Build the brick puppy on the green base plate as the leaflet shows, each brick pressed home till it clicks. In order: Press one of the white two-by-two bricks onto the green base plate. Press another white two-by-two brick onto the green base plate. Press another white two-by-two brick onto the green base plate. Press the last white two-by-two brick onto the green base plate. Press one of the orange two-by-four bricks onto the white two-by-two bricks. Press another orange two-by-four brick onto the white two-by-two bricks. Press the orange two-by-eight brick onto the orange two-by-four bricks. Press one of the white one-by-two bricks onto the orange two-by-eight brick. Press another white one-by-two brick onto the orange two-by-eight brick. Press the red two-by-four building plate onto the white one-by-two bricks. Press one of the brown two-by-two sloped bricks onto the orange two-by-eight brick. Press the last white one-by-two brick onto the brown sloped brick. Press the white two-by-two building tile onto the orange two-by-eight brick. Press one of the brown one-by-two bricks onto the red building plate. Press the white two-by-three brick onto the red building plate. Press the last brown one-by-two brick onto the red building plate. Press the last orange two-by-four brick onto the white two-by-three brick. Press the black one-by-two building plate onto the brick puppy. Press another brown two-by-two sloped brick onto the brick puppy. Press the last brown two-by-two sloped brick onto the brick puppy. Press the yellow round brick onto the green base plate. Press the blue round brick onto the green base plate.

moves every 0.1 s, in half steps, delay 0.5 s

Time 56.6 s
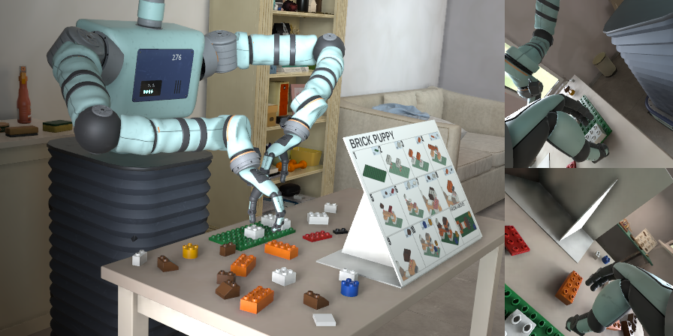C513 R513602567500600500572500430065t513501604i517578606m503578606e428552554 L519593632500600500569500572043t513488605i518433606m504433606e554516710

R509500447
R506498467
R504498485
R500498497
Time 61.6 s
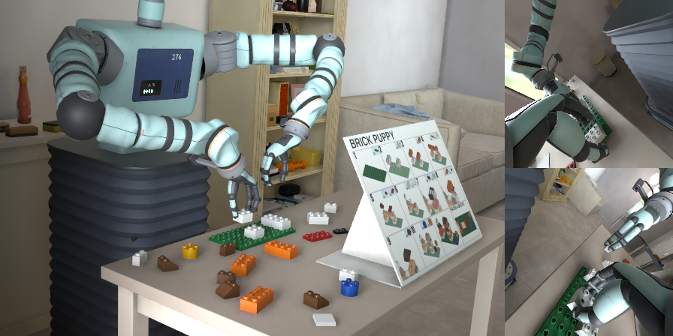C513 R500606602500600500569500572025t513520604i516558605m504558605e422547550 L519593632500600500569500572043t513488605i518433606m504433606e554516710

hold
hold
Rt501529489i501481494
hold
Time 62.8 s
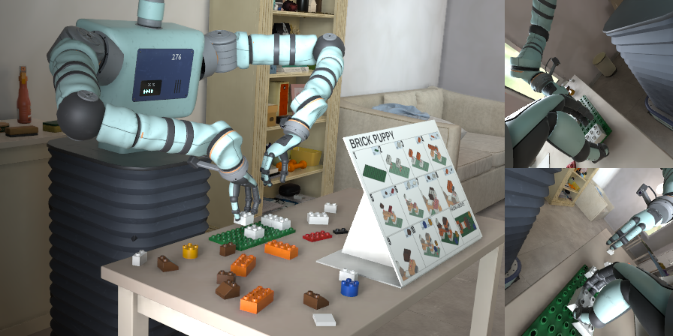C513 R500607599501600499563500578025t511520604i519557605m504558605e423547550 L519593632500600500569500572043t513488605i518433606m504433606e554516710

R498508501
R498506501
R498506501
R498506501t505529489
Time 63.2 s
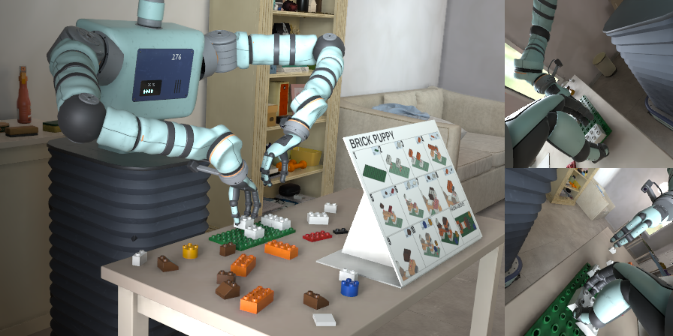C513 R500609599501600498563501578025t512520604i518557605m503558605e423548551 L519593632500600500569500572043t513488605i518433606m504433606e554516710

R498508501
R498512501
R498512501
R497514500
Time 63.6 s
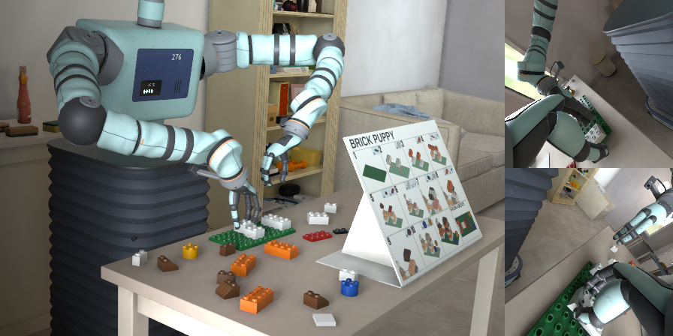C513 R500612599501600498563500578025t512520604i518558605m503558605e423550552 L519593632500600500569500572043t513488605i518433606m504433606e554516710

R496516501
R497520502t502529489i499481493
R496522501
R500498500500500500500
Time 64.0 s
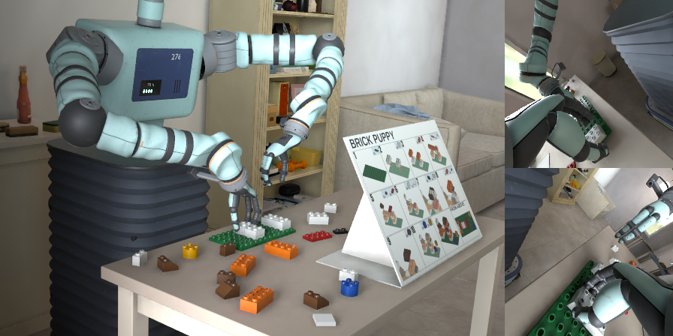C513 R500613599502600498563500578025t514519604i518557605m503557605e423550552 L519593632500600500569500572043t513488605i518433606m504433606e554516710

R497498500
hold
hold
hold
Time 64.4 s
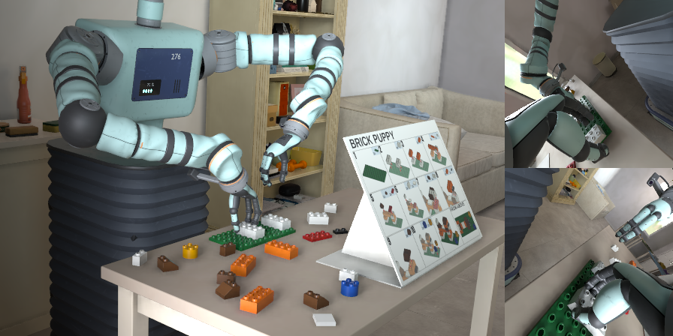C513 R501613599502600498563500578025t513518604i518556605m503556604e423551552 L518593632500600500569500572043t513488605i518433606m504433606e554517710

hold
Rt503528490i500482494
R496498501t501514497i500491498m501495499
R498496501t500499500i499500500m500500501
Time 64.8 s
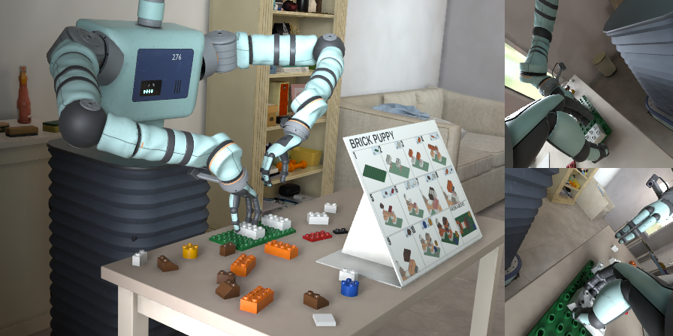C513 R501613599502600498563500578025t513518604i517557605m503556605e423551552 L519593632500600500569500572043t513488605i518433606m504433606e554516710

R498496501i499501500m500501500
R498494501t500499500i500502500m499502500
R497478500t500499500i500502500m500502499
R504460495501498502500t500497500i500503500m500503500
R522452472t500493500i500509500m500509500
R540456445501496502500t500489500i500514500m500514500
R555470425501496502500t500485500i500518500m501518500
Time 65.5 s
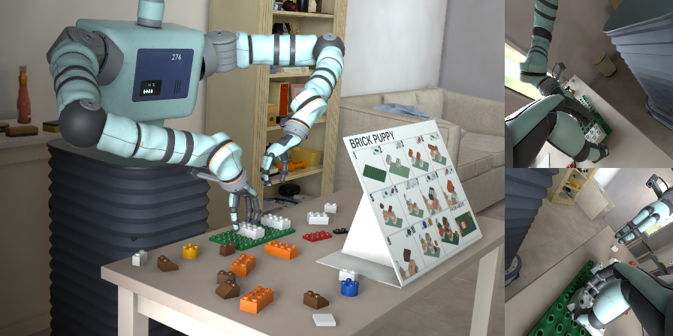C513 R501613599502600498563500578029t513516604i517558605m503558606e423551552 L519593632500600500569500572043t513488605i518433606m504433606e554516710

R561482416501496502500t500486500i500515500m501516500
R556490424
R547496438498498501500
R532498455498498501500t500499500
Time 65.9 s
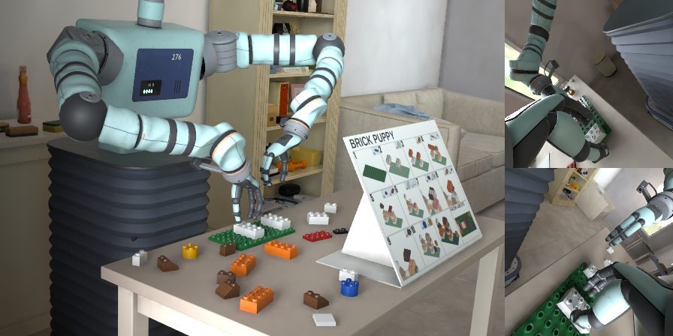C513 R503606596501600499562500578035t513513604i517562605m503561605e424546551 L519593632500600500569500572043t513488605i518433606m504433606e554516710

R519500472
R507500485
hold
hold
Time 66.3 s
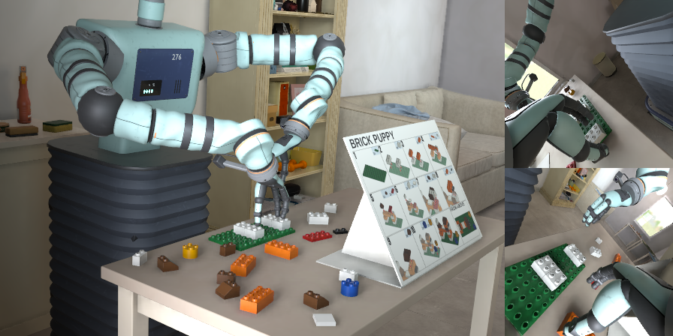C513 R516602579500600500560500580070t513498604i517581606m503581606e433545553 L519593632500600500569500572043t513488605i518433606m504433606e554516710

R498498501500500500500
hold
R498496501
R498498501t500503500i500498500m500498500
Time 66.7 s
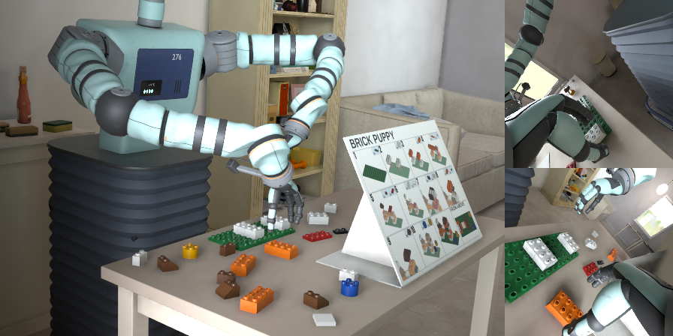C513 R521602572499600500559500581072t513497604i517581605m503582606e439545557 L519593632500600500569500572043t513488605i518433606m504433606e554516710

R497512500t500509500i500492500m500492500
R496526501499502498500t500512500i500489500m500489500
R496538501t500512500i500489500m500489500
R496542501t500511500i500489500m500488500
R498536501t500511500i500489500m500488500
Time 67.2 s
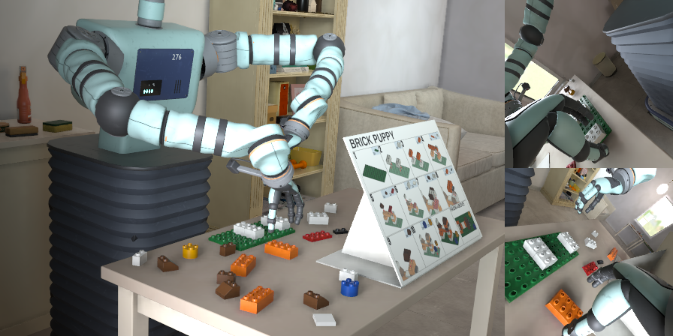C513 R521602572499600500559500581072t513497604i517581605m503582606e439545557 L519593632500600500569500572043t513488605i518433606m504433606e554516710

R498526501t500510500i500488500m500487500
Rt500510500m500492500
R497500502t500508500i500494500m500494500
Rt500505499i500495499m500497499
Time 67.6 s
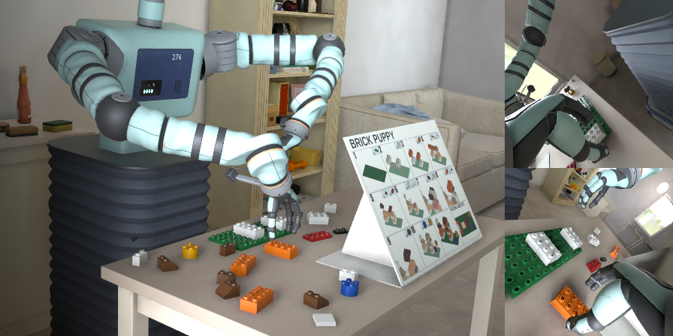C513 R521608571500600500560500580052t513507605i517571606m503572606e439548558 L519593632500600500569500572043t513488605i518433606m504433606e554516710

Rt502519494i500486496m500493497
Rt504532487i499478492m500489495
Rt504535485i499477491m500488495
Rt504536484i499475490m501486495
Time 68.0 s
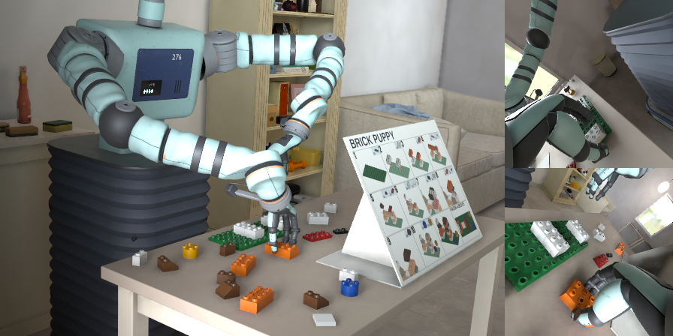C513 R521614571500600500560500580029t513518605i517559606m503559606e440552560 L519593632500600500569500572043t513488605i518433606m504433606e554516710

Ri501474490
R497494500m501486495
R498480501t502534485i505475490
R496466505502502499500t500532486i505476491m501489496
